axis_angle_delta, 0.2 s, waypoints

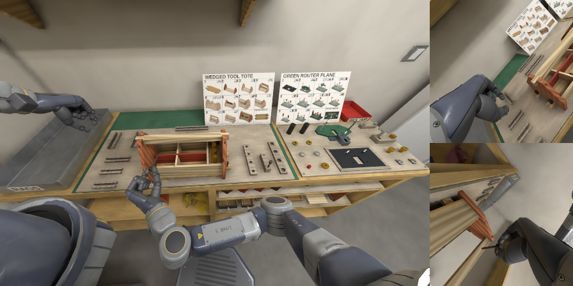R 314 256 209, 97 21 9, -19 96 -20, 1, tips 15 36 124, 16 58 125, 7 45 63, -11 43 56, -22 42 51. L 391 463 313, 9 -1 -100, -99 14 -9, 5, tips 15 -32 124, 16 -62 126, 6 -43 74, -10 -41 66, -21 -39 60. Base. Head 9 49. Camera 109 15 622, 65 10 -75, 15 -99 0

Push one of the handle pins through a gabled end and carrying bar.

right position: -0.9 4.2 -0.1; rotation: -0.43 -0.68 0.59 9.2; gripper: 0.0; thumb: 0.1 1.3 -0.5; index: 0.2 -1.2 -0.4; middle: 0.0 0.0 0.0; ring: 0.0 0.0 0.0; little: 0.1 -0.1 0.0
left position: 0.0 0.0 0.0; gripper: 0.6; thumb: -0.1 0.0 0.0; index: 0.0 0.1 0.0; middle: 0.0 0.0 0.0; ring: 0.0 0.0 -0.1; little: 0.0 0.0 0.0
base: 0.0 0.0 0.0
